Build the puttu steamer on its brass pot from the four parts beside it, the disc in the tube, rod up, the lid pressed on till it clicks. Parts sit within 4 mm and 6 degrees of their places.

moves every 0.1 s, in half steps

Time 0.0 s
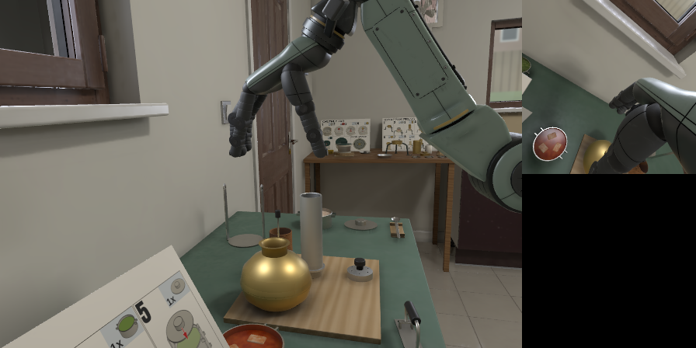C511 R508517391500600500409500542115t519487648i527625649m505626650r484626645e590527373

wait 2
Ri501500500m501500500r500488501
Ri502500500m502500500r500451492
Ri503500500m502500500r502430465
Rm502500500r503440438
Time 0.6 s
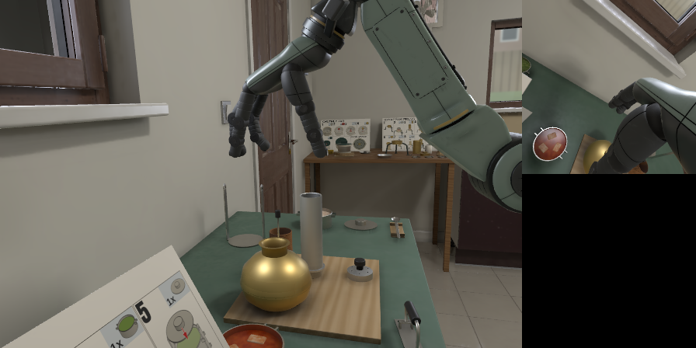C511 R508517391500600500409500542115t519487648i529625649m507626650r483576636e590527373

Rr504472445
hold
Rr500500491
Ri500499500
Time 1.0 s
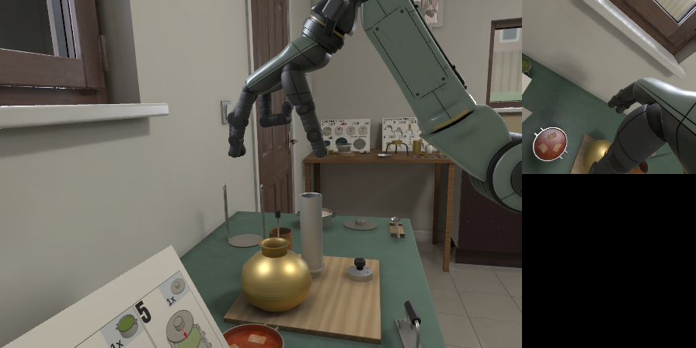C511 R508517391500600500409500542115t519487647i530625649m508626650r487548581e590527373

R508504514500506503500t500504501i500494501m500496500
R520514532496512508500t500507501i500493501m500493500r500500499
R531522549493520513500t500508501i500494500m500495500
R536526561491528515500t500506500i500496500m500495500
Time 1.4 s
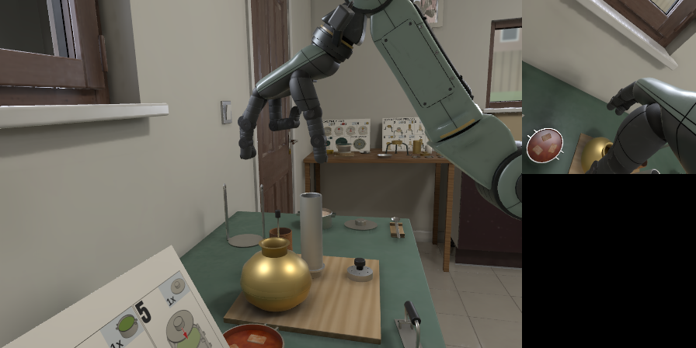C511 R512519397494600498413496550106t520494649i530617650m508620650r487548580e595531376

R536528561492530516500t500504501i500499500
R533528555491530517500t500516502i500492501m500491500r500500497
R531526552491532517500t499500500i501500500m500498500r499500500
R530526550492532519500t500506500i500497500m500497500r500500499
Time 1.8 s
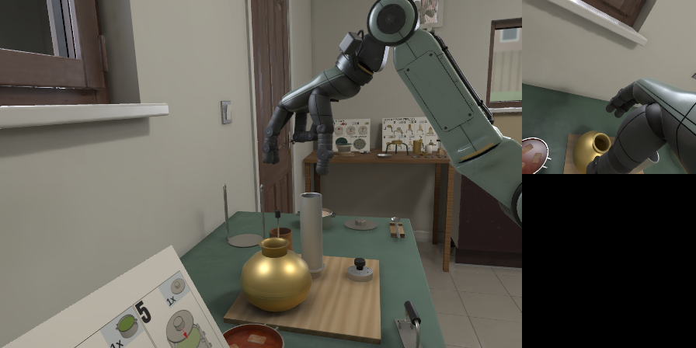C511 R519525410480598493429490569089t519505650i530612651m508613650r487548578e606540379

R527526547494532518500t500492498i500504499m500502500r500500502
R529524546492532516500t500495499
R528524545491532517500m500502500
R528524545492532519500
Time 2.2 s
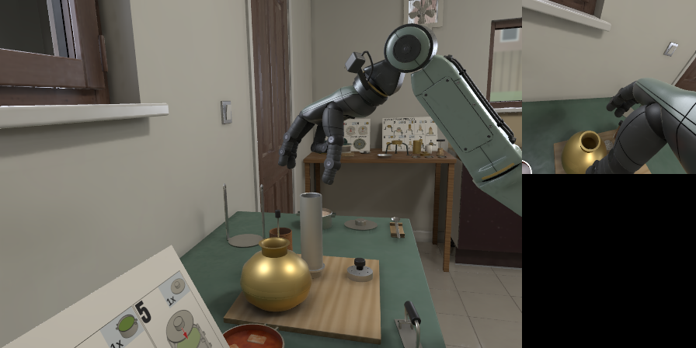C511 R524530420465593494449487585099t519497649i530615650m508615650r487548580e617546379

R528524545492530519500
R528524545492530519500
R529522543494532518500
R530522545492532516500
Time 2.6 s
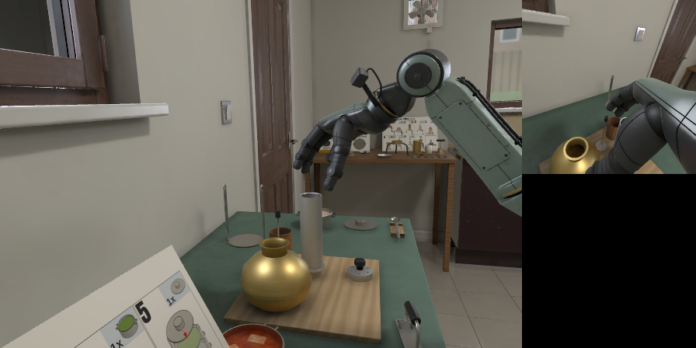C511 R530535430450587498473487595100t519497649i530616650m508616650r487548580e626551378

R530522545491532517500
R532524546492532519500
R533524548492532519500
R535526551491532517500
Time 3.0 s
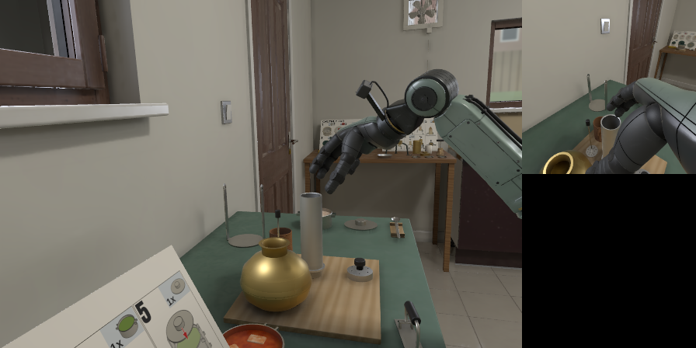C511 R536540441439579505498492600100t519497649i530616650m508616650r487548580e634554376

R534524552492530516500
R531524552494526515500
R525524544494522512500
R514522534496516508500
